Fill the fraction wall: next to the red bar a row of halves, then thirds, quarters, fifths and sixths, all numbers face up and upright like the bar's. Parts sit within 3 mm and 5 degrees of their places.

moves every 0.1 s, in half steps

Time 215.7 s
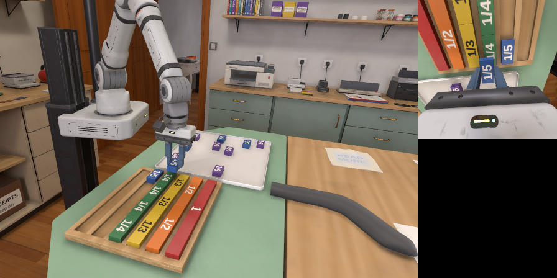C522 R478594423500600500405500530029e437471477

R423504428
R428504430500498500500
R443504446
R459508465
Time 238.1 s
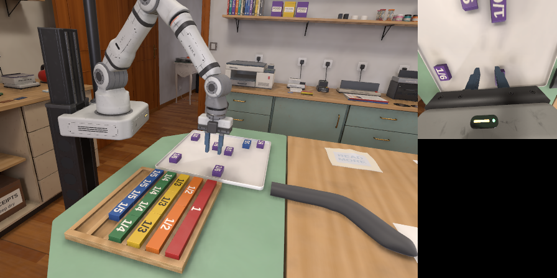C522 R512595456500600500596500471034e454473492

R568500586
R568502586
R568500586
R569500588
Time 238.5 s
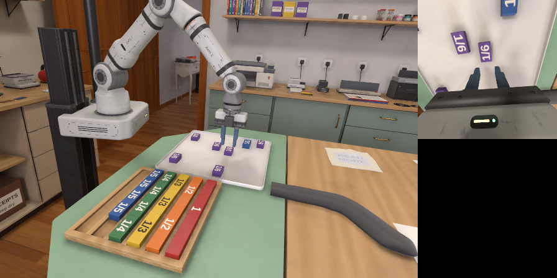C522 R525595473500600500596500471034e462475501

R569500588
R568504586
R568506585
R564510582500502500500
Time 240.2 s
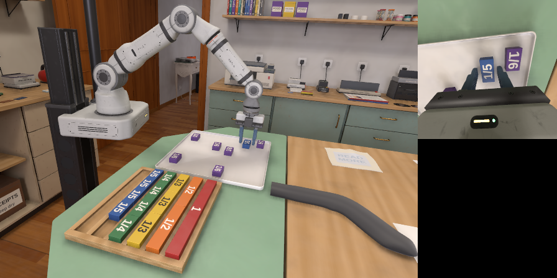C522 R548605502500600500595500470044e477487515

hold
hold
hold
R500500500500500500479
hold
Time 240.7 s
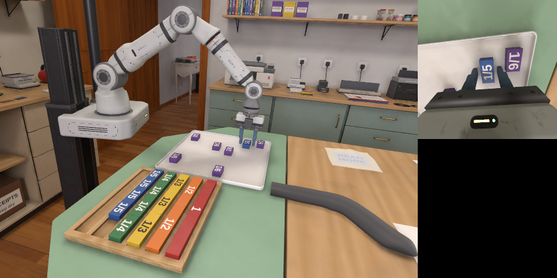C522 R548605502500600500595500470041e477487515

hold
hold
hold
hold
R500486500
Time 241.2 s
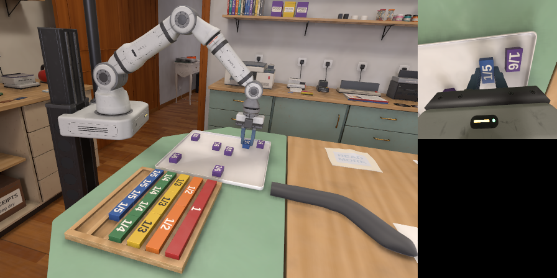C522 R548605502500600500595500470029e477487515

R500460500500500500490
R491450489500492500500
R476458469502480499500
R460472445502464499500
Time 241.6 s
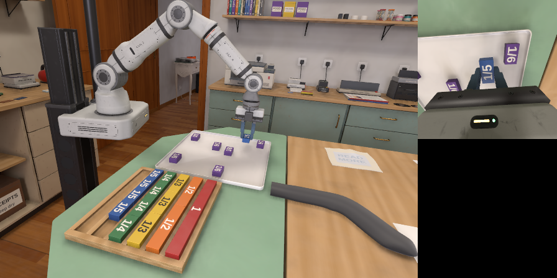C522 R546597499500600500597500476029e473482514

R444480424500450500500
R435486412500442500500
R432494409500440500500
R431498407501440502500
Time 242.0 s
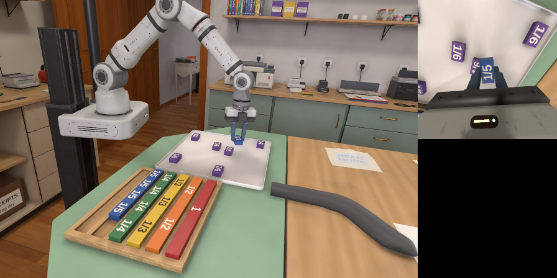C522 R533594481501600500599499516029e465476505

R431498407499440503500
R434500408500438500500
R434500408500438500500
R434500408500438500500
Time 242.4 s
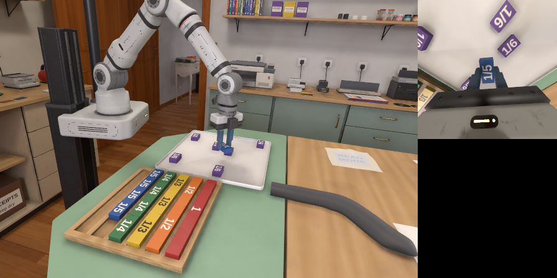C522 R518594461500600501582500558029e458474495

R434498408500438500500
R432498409500438500500
R432500409500438500500
R432500409498440501500
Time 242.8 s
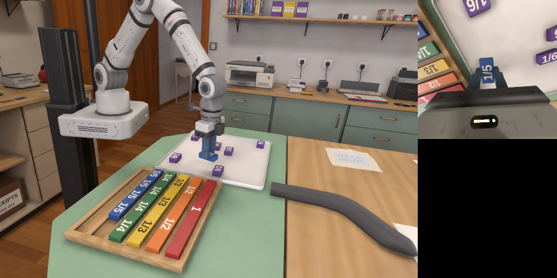C522 R504594442500600501548499588029e450474485

R434500408498440501500
R434500408500438500500
R434500408500438500500
R433500407499438498500
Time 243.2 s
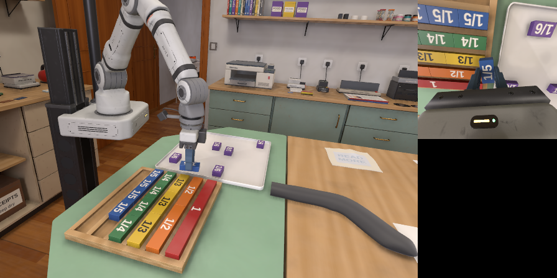C522 R491594424500600501510499599029e443476475

R434500408500438500500
R434498408500440500500
R434500408500440500500
R434500408499438498500
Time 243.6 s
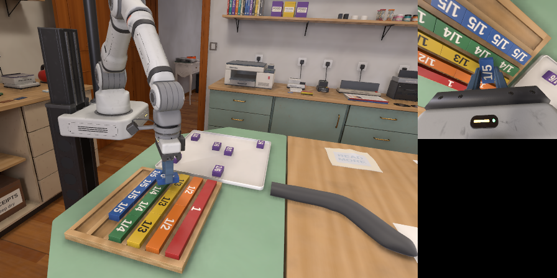C522 R475594402500600501461499592029e436480465

R434500408497438499500
R433500407498438501500
R432500409500438500500
R434502408500440500500
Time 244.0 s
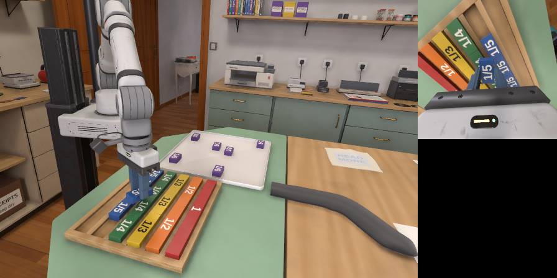C522 R461594382500600501424500565029e429488455

R435504410499442498500
R444508424499448498500
R459510443498460501500
R475510467498476501500
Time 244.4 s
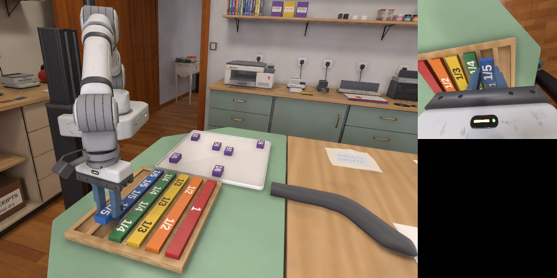C522 R449595366500600500406500533029e423498446

R490510487
R498510496500498500500
hold
hold
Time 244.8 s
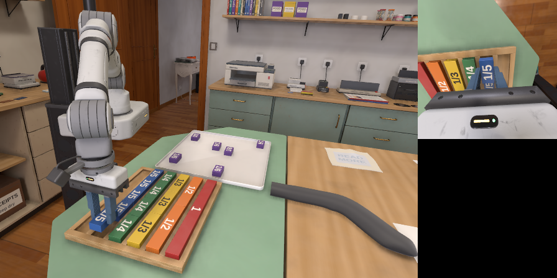C522 R448597364500600500404500529029e423501445

hold
R499508503
R502516504
R502518504
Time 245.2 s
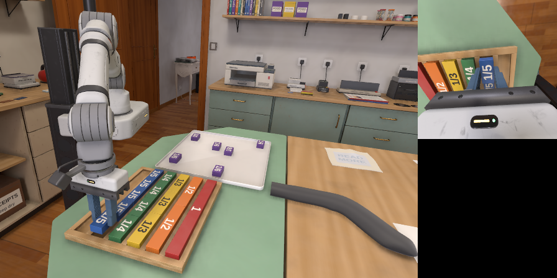C522 R448599364500600500404500529029e423501444

R502514504
R499516503
R500518500
R500512500
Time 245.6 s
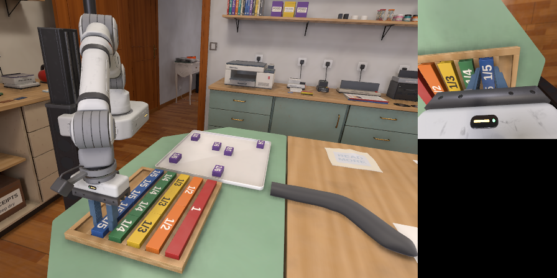C522 R448603365500600500404500529029e423503444

hold
hold
R500500500500500500510
R500500500500500500505
hold
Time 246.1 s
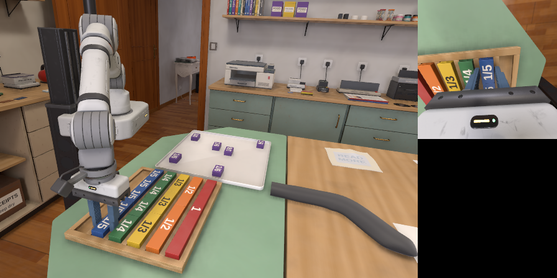C522 R448603365500600500404500529034e423503444

hold
hold
hold
R500490500
R500470500
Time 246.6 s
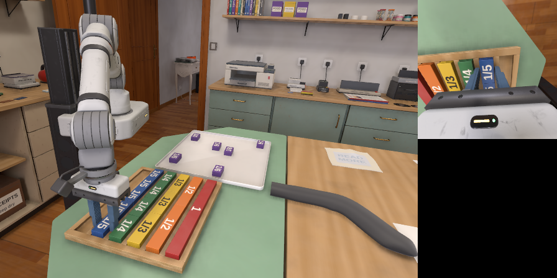C522 R448603365500600500404500529034e423503444

R503462512
R509468533
R516480560
R524486583
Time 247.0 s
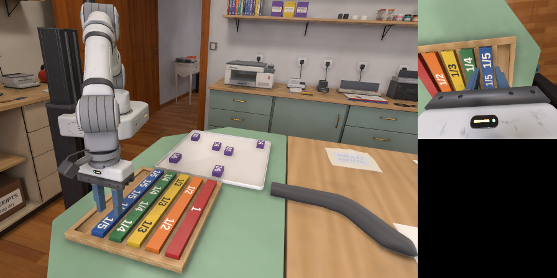C522 R450596371500600500404500529034e423494449

R527490597
R529494601
R531496600
R531498600
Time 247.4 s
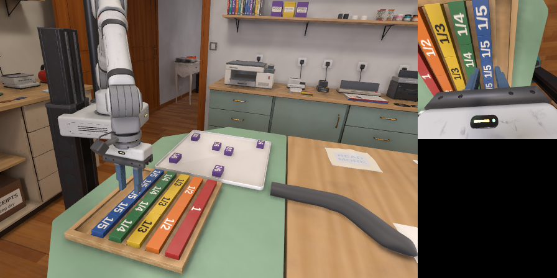C522 R455595390500600500404500529034e426480460

R529498601
R528500599
R528500599
R528500599
